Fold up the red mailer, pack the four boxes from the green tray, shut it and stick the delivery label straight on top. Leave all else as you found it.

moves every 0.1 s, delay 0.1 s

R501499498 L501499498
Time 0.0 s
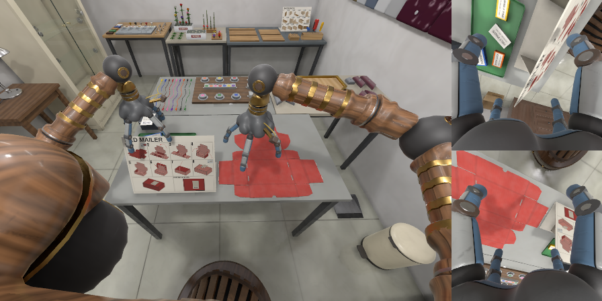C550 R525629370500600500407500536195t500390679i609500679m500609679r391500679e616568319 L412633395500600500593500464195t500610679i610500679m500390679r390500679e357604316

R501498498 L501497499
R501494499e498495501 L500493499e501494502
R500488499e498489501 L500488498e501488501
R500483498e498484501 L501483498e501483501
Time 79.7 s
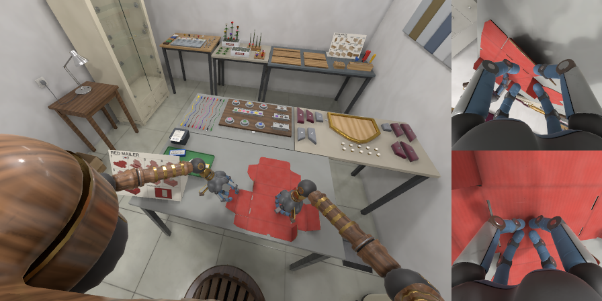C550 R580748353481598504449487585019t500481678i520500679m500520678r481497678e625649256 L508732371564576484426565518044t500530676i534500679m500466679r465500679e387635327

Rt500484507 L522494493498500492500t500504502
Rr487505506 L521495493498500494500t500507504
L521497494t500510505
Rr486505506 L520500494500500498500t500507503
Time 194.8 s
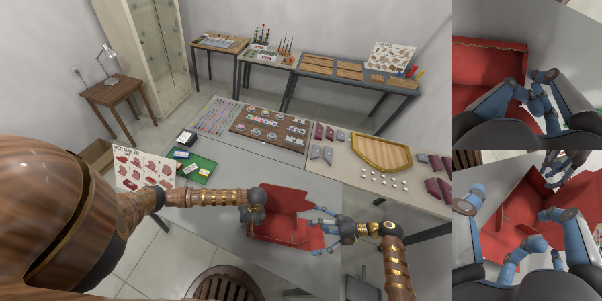C550 R606720318420556520524500597195t500389678i545500679m500609679r525500614e611662215 L528731331498600501422499437047t500515680i475500614m503449677r472500679e426656326

hold
hold
L499499499
R498499499
L498499499
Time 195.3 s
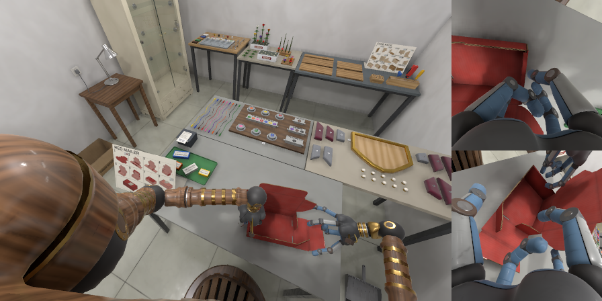C550 R606720318420556520524500597195t500389678i545500679m500609679r525500614e610662215 L528731331499600501422499438047t500515680i475500614m503449677r472500679e425656326

R497499498
hold
R499499499
hold
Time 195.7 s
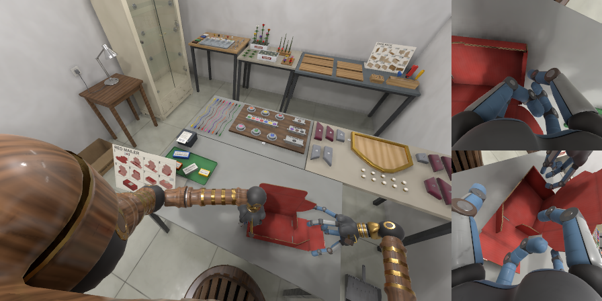C550 R605720318420556520524500597195t500389678i545500679m500609679r525500614e610662215 L528731331499600501422499438047t500515680i475500614m503449677r472500679e425656326

Rt500506501i505500500m500499500r496500510 L499499500t500501500i503500514m497498502r501500500
R505499490t500522501m500493500r456500553 L500487500499502498500t500505499i548500565m497503502r505500500
R513498477t500526500m500488500r426500563 L501470500499505495500m498509501
R508497468502498499500t500523499m500488500r432500547e497499480 L510474500499505495500i540500541m500511500r505500500
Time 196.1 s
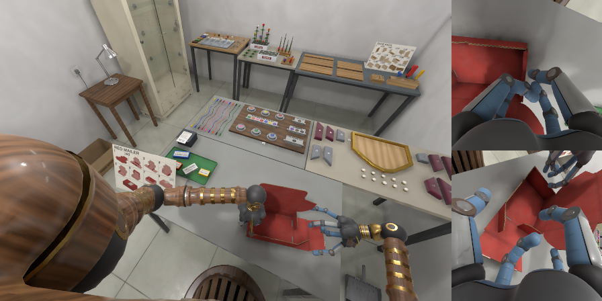C550 R609720313420556520524500597173t500409679i549500679m500602679r492500661e609662212 L529725331502600500420502440048t500519679i505500668m500451679r476500679e423654327

R495495465505495498500t500518500m500489500e497497470 L522490500499504497500i515500511m500512500r505500500
R488496471507493496500t500516500m500489500e503493469 L531502500499503498500m500512500
R488498480509491495500t500513500m500488500e510490474 L534504501500503498500m500512500
R488499487511489495500t500512500m500489500e514488481 L532510501m500512500
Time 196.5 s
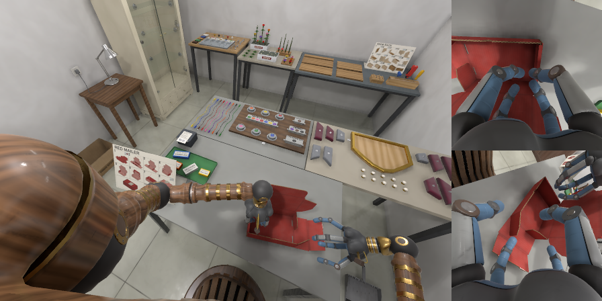C550 R606719301421559519515488598137t500431679i549500679m500587679r451500679e610660199 L542723332505600498417503445035t500520679i520500679m500465679r480500679e434655330

R488498490511489495500t500512500m500488500e515487484 L526518502501502498500m500512500
R488498491511490495500t500512500m500488500e515487485 L516526501i499500500m500506500
R487498491511490495500t500512500m500488500e517485485 L506532500t500496498i494500497m500503497r505500497
R487498490511490495500t500505500m500488500e519482486 L500534499t500500501i500499500m500504500r500499500
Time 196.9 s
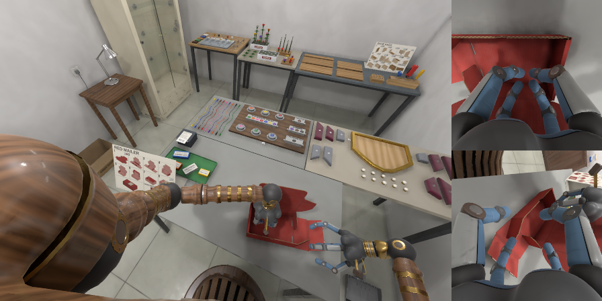C550 R600719297423562517497470596108t500446679i549500679m500573679r450500679e615654191 L550734332506600498416504446024t500519678i518500679m500475678r481500679e441657328

R488498490511490495500t500505500m500488500e519482486 L498533500500500499500t500500499i499500499m500502499r501500499
R489499491511490495500t500502500m500488500e518483488 L498529500t500498499i496500498m500506498r504500498
R489499491511490495500m500488500e516483489 L499523499t500501500i502500501m500503500r498500501
R490498492511491496500m500488500e514484490 L499517499
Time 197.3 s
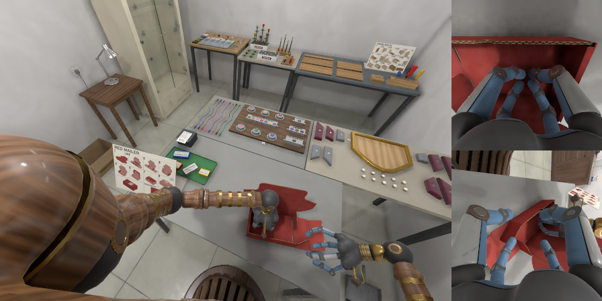C550 R596719293426565516480456587089t500450679i549500679m500559679r450500679e623646184 L550747333506600498416504446018t500518678i516500677m500480677r484500677e443659325

R490498492510492496500t500503499i497500499m500498499r504500499e512487491 L498513499
R492499494507494497500t500499500i501500500m500501500r499500500e510489495 L498509500
R495499497504497498500t500499500i501500500m500496500r499500500e510491499 L499510500
Rt500499500m500495500e507494500 L499510500t500503502r497501502
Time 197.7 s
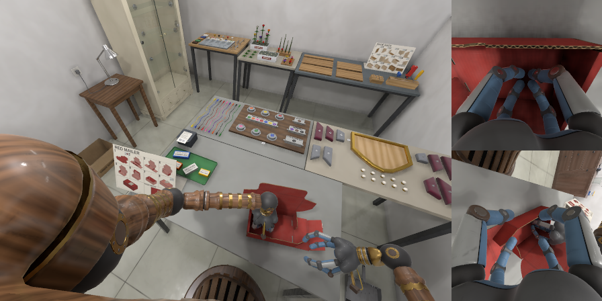C550 R593719292428567516470448579085t500450679i549500678m500555679r451500678e628641182 L550750333506600499416505446018t500518677i519500679m500480678r482499677e444659326

Lt500504502
Lt500501501i496500498m500504498r501501500
R499499499500499500500 Lt500498499i492500496m500508496r506501497
R499499499 Lt500497499i491500496m500508496r507501497
